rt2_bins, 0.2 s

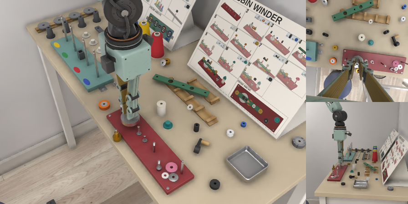R 671 -249 900, 0 0 -100, 0 -100 0, 15. Camera 358 -846 1602, 39 59 -71, 83 -56 -1

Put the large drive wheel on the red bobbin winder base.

0 128 128 126 128 128 128 244
